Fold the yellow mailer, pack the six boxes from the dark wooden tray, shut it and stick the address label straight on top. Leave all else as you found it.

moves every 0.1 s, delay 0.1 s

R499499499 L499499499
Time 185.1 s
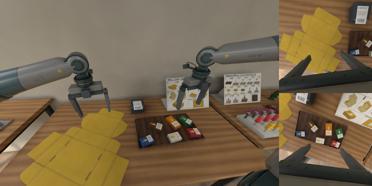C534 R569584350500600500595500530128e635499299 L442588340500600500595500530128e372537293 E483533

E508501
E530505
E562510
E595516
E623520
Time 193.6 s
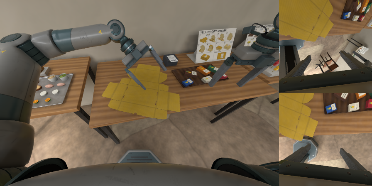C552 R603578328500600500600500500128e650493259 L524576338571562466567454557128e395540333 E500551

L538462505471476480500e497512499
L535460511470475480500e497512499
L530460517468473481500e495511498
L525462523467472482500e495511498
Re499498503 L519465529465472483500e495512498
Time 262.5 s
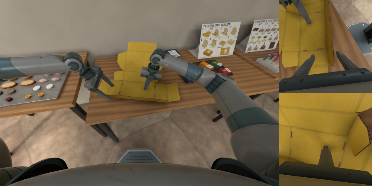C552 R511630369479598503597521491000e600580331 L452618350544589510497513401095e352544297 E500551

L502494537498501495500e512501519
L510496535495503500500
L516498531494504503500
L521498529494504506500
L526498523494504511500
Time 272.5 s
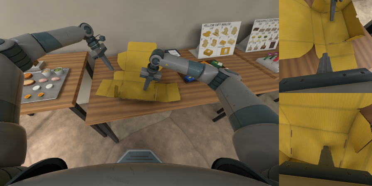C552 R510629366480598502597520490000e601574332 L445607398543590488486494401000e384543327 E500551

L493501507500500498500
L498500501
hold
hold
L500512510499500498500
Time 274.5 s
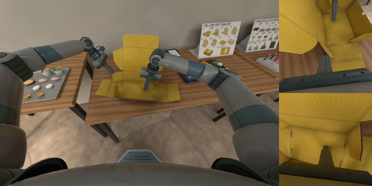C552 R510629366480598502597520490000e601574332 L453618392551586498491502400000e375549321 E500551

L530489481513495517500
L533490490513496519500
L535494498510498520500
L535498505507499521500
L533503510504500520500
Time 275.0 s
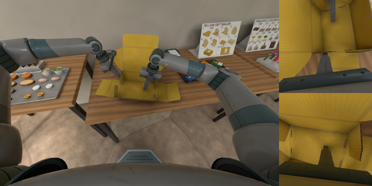C552 R510629366480598502597520490000e601574332 L464614384530594516496518402000e378536323 E500551

L529507512503500518500e559485531
L525511513501500512500e550495525
L522513514501500507500e540501519
L518513512
L514511510
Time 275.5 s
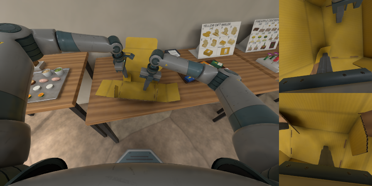C552 R510630366480598502597520490000e601574332 L475618389509598520492520402000e398532334 E500551

L509507507
L504503503
L494494495
L484484486500500499500
L476477479499500494500
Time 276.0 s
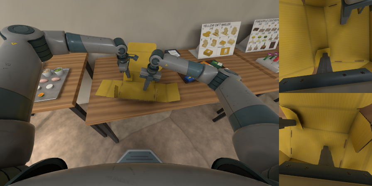C552 R510630366480598502597520490000e601574332 L479621391508598520491521403000e402533336 E500551

L473475475498500489517
L480471470497500489500
L489466465494500495540e474485483
L493464473488501503540e502478497
L490466489481502511540
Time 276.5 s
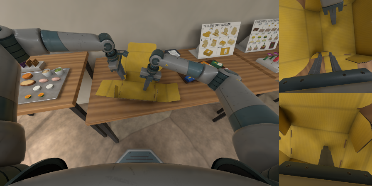C552 R510630366480598502597520490000e601574332 L471611382518597518493519402047e387530327 E500551

L486469504476503515540
L484470512474503517540
L488476510479502513500
hold
hold
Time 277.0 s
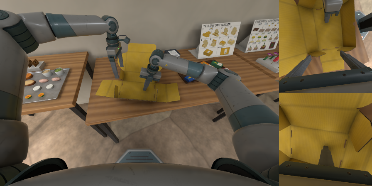C552 R510630366480598502597520490000e601574332 L465599381502599489490489401126e400523333 E500551

hold
hold
hold
L500511505
L500522509
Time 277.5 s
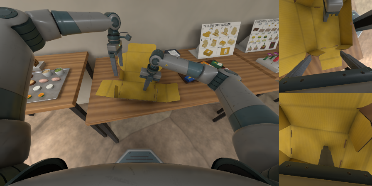C552 R510630366480598503597520490000e601574332 L465598382498599484490484402126e404523334 E500551

L500529508e509517507
L499527503
L499515492497500501500
L498503483495500501500
L498495477
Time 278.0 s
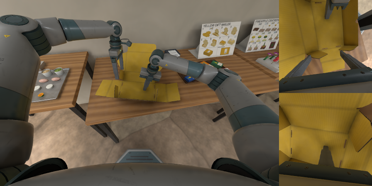C552 R510630366480598502597520489000e601574332 L464606383498598483490483402126e405527336 E500551

L497495474497500500500
L497498473
L497500473
L497503474e488499495
L497505474e489498495
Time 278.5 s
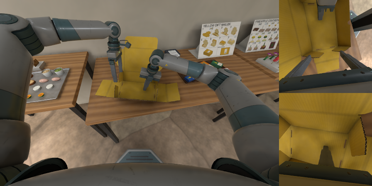C552 R510630366480598503597520490000e601574332 L464605374498598481490481402126e400526334 E500551

L497507474
L498509475499500500500
L498511481504500499500
L498512489508500499486
L499510497507500499500
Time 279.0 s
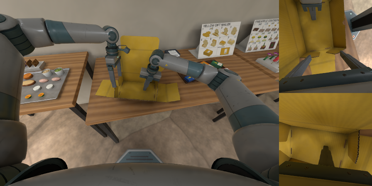C552 R510630367480598503597520490000e601574332 L463608365498599485490485402112e393525330 E500551

L500506502504500499485
L501507505
L501507507501500500487
L501509508502501500500
L501508508504501500484
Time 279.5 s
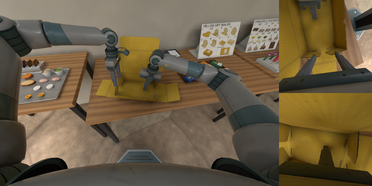C552 R510630367480598503597520490000e601575332 L463609367499599489490489401082e393525330 E500551

L501511509507501499500
L502510508510500499486
L501511506508500499500
R500503498 L501509503505500499488
R500493498 L500510501
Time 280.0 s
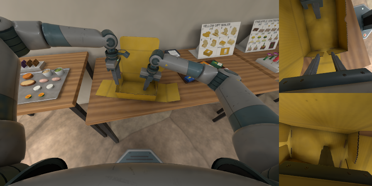C552 R510630367480598503597520490000e601574332 L463611370499600499490499401038e391525330 E500551

R500482498 L500508500
R500474498
R501469499
R509461497
R519450495500500501500
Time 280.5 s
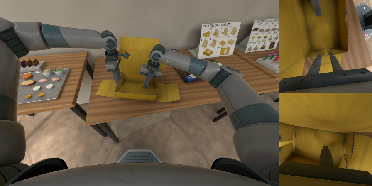C552 R510622366480598502597520489000e601571333 L463611370500600500490500401036e391526329 E500551

R529442492
R536443491501501502500
R546457490503501505500
R555473491506502509500
R563489491507502512500
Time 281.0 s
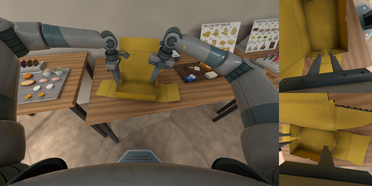C552 R523602363476597505596524489000e612561330 L463611370500600500490500401036e391526329 E500551

R566498492508502514500
R567503493509503514500
R567507493509503514500
R565514494508502514500
R562522496505501514500
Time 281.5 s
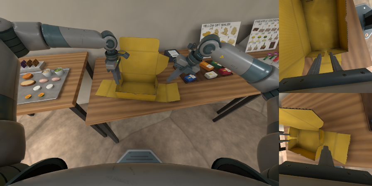C552 R551603360457589518589545490000e645566299 L463611370500600500490500401036e390526329 E500551

R558532499503500514500
R553540501501499513500
R550545503499499512500
R545546503499498511500e512508468
R533534503e507505480
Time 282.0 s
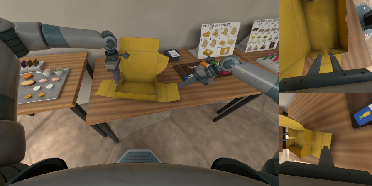C552 R571616360443580519580559492000e656569279 L463611370500600500490500401036e390526330 E500551

Re503502491
R507507500500500501500
hold
hold
hold
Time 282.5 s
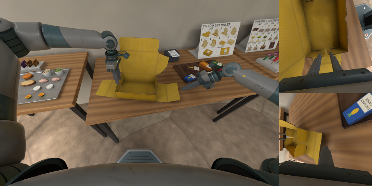C552 R577623361439577518577563492000e658570274 L463611370500600500490500401036e390526330 E500551

R491510501499500501500
R483519502
R476519503
R475511503501501500500
R475497503506504500500
R477487502510508499500
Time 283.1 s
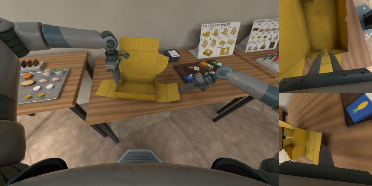C552 R571629362438576518576564492000e656574277 L463611370500600500490500401036e390526329 E500551

R479480502513511499500
R479478501514512499500
R479477501514511499500
R479477501514511499500
R478475501513510500500
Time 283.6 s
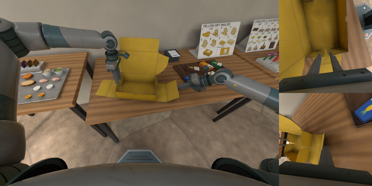C552 R563622363443573537577564492000e657572274 L463611370500600500490500401036e390526330 E500551

R477475501512510500500
R476474501511509501500
R475475501510509501500
R474475502508507501500
R472476502506505501500e488511522
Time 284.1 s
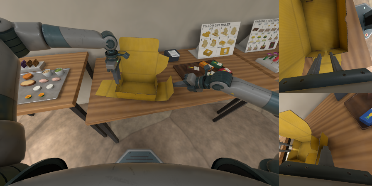C552 R555613363450566556576565492000e656574275 L463611370500600500490500401036e390526330 E500551

R471477502504503502500
R469478502503502502514
R463478503502501503510
R458480504501500504534
R458489504501499506500
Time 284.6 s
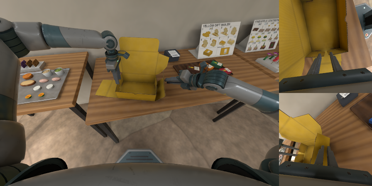C552 R544604364452561563574567492010e651578284 L463611370500600500490500401036e390526330 E500551

R462501504501499507532
R465514503500500503500
R468523503500500497507
R472529502499500489500
R479533501498500482488
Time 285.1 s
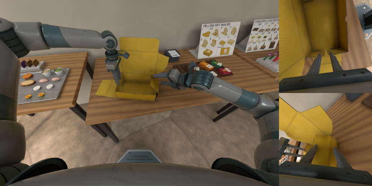C552 R528605366449558563571570493070e638589297 L463611370500600500490500401036e390526330 E500551

R488532501497500477500
R495532500497500475490
R498530500496499473500
R499527500496499471490
R502522500498500469492
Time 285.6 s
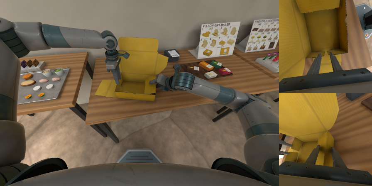C552 R525617366470573561589544491040e623590312 L463611370500600500490500401036e391526330 E500551

R502521499500501469497
R503518499502502472497e458487534
R504515499503501476500e465482529
R504511499502501483500e478483521
hold
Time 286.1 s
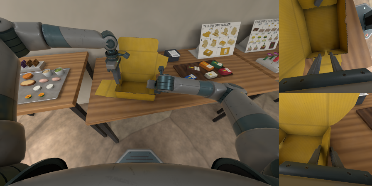C552 R525624366497578562599512490037e610587323 L463611370500600500490500401036e391526329 E500551

hold
R503501500500500498485
R506501499499500497500
R508500499499500496482e502489503
R508500499e503486504
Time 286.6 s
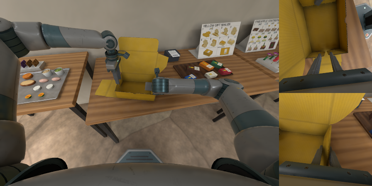C552 R527626366505578563599502489014e607583326 L463611370500600500490500401036e391526329 E500551

R504500499e503485504
Re503489502
R503500499500500500495
R503500499500500500495
hold
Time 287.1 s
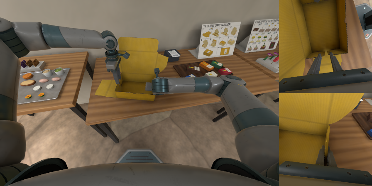C552 R528626366507578563599500489008e608579327 L463611370500600500490500401036e391526329 E500551

hold
hold
hold
L500485498499498500500e501490498
L503465498500496500495e503479496
L512457497501487499500e506474496
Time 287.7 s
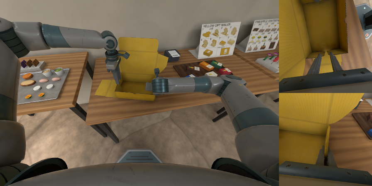C552 R528626365507578563599500489008e608579327 L463611370500600500490500400037e391525329 E500551

L521462495503478498494e510477499
L527477494503470497500e514483502
L529488494504467497494
L530493494504466496500
L530495494504466496494
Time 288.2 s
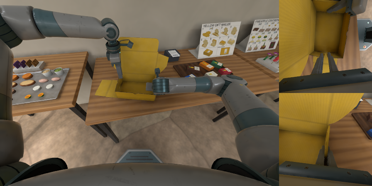C552 R529626365507578563599500490008e608579327 L472598368502600504524504403019e396515328 E500551

L531495494504465496500
L531496494504465496496e525488507
L532496495503465496500e528487507
L534497495503465496500
L538498496502466495500
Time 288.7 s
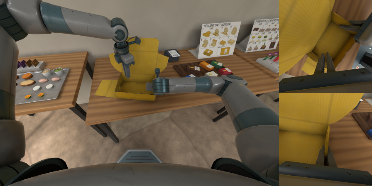C552 R529626365507578563599500490008e608579326 L483597366503599511562506422008e403511330 E500551

L542499498501466494492
L549502501500467492500
L557505504498469490500e544506513
L564509507495472488500e547514515
L569511510494476487500e547520515
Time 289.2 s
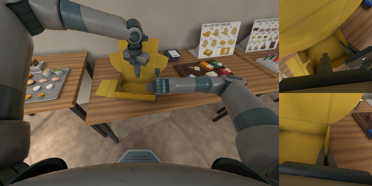C552 R528626365507578563599500490008e608579327 L503598367507599513592499462000e421510335 E500551

L571513512493478486500e546527515
L568512512493481486500e542528513
L549509508495486490500
L528505504
hold
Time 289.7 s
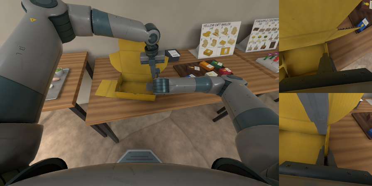C552 R528626365507578563599500490008e608579326 L526602371519598508598482487000e434517339 E500551

hold
hold
hold
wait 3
L498499499
hold
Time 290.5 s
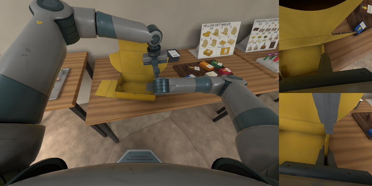C552 R528626365507578563599500490008e608579326 L529603371521597508597480490000e436519339 E500551

hold
hold
hold
R499499500500500500508 L499512500
L498524502500499499500
L497530502
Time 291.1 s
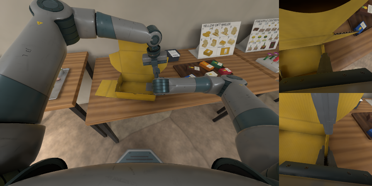C552 R528626365507578563599500490008e608579327 L529605371521597508597480490000e436519340 E500551

L496526502
L495522500
L494527501
R499499499500500500508 L494528500
hold
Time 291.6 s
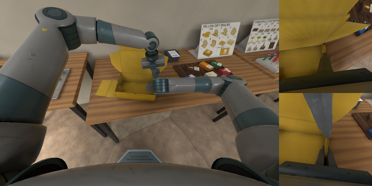C552 R529626366507578563599499490009e608579327 L529609373524597508597477491000e434524342 E500551

hold
hold
hold
hold
hold
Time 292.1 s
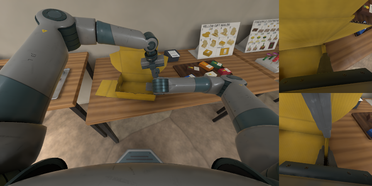C552 R528626366507578563599499490009e608579328 L528610373525597508597476491000e434525342 E500551

L495526500501500504500
hold
R499499500500500501490 L494514500e506499500
L493495500
L482482500501500503500
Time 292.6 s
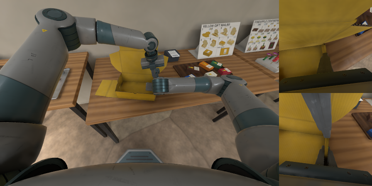C552 R528626366507578563599499490009e607579327 L528609373524597507597477491000e434524341 E500551

L464476498502500501500
L451471496503500498500e448482489
L441477494502499496500e436488486
L437482495502499496500e434492483
R500499499 L436487495501499496500e432498480
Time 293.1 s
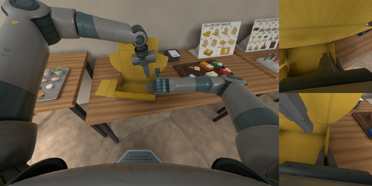C552 R528626365506578563599500490009e608579326 L512602371525596510597476491000e420518338 E500551

L436487495501500496500e433501477
L436488495501500496500e434503474
L436488495501500496500e436505471
L435488495501499496500e438507468
L435488495501499496500e440508465
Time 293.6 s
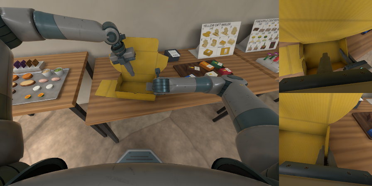C552 R529626365506578563599500490009e609579326 L485597370531594512595470491000e388518325 E500551

L436487495502499496500
L447489495501500497500
L466493496
hold
L496499499500500500500
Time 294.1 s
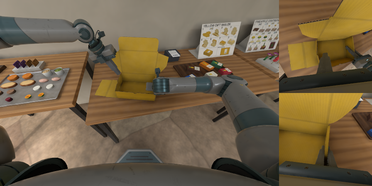C552 R529626365506578563599500490009e609579326 L466593369535593514594466491000e372521314 E500551

hold
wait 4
R501499499 L501499499
L502499499
hold
hold
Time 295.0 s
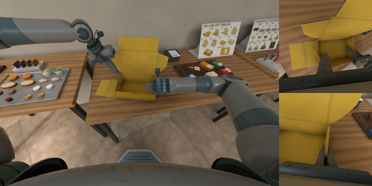C552 R529626365506578563599500490009e609579326 L466593369535593514594466491000e371521314 E500551

hold
hold
B501497501
B502489505
R501499499 B504477512
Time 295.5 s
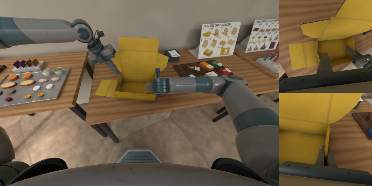C552 R529626365506578563599500490009e610579326 L466593369535592514593466491000e372521314 E500551

B507466518
B510456523
B512447527
L500500500 B513441531
B514438533
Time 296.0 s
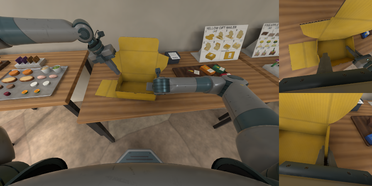C552 R529626365506578563599500490009e607579324 L467593369535593514594466491000e370521315 E500551

B515437533
B514438532
B513441531
B512446528
B510454524
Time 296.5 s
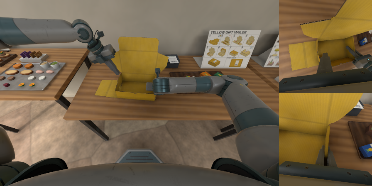C552 R528626365506578562599500490009e606579324 L466593369535593514594466491000e369521315 E500551

B508464519
B506475514
B503486508
hold
hold
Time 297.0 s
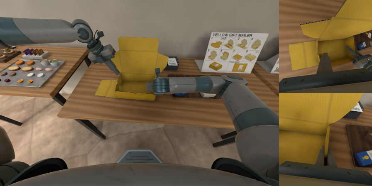C552 R528626365506578562599500490009e608579326 L466593369535593514594466492000e370521313 E500551

hold
hold
hold
hold
hold
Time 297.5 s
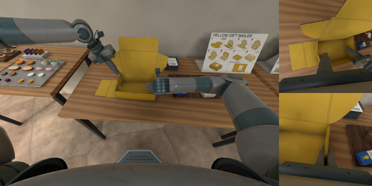C552 R529626365506578562599500490009e609579326 L466593369535593514594466491000e371521314 E500551

hold
R500499499500500502500 L478505501500500497500
R501499499500500504500 L457511504499500493500
R501499499501500506500 L438516506498500490500
R501498499501500506500 L431517506498501489500e457536461
R501498499501500507500 L429518507498501489500e463532462
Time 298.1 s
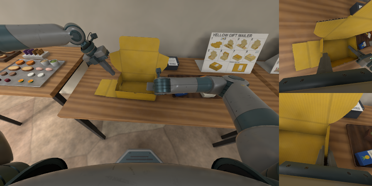C552 R529626365504578563599503490009e610579325 L456596370540591513592461492000e363527307 E500551

R501498499501500507500 L430518507498501489500e468529463
R502499499 L430519507498500489500e473529466
L430519507498500489500e479527472
L433524507498501489500e485527479
L441531508498501489500e492525488
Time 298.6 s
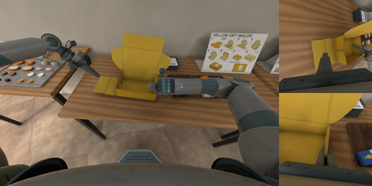C552 R529626365499577563599510490009e615580323 L428604373554584510584446492000e350539293 E500551

L462545509497501491500
L486555510497502493500
L510554507
L525546503
L530528499
